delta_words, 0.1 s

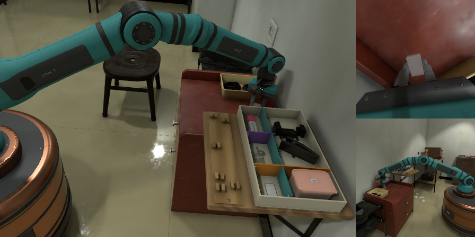R 403 729 1014, 0 100 0, -88 0 47, 33. Base. Camera 1209, 5 63 78, 100 -8 0

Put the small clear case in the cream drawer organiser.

R up 46 tipaway 0 close 32 B500500500
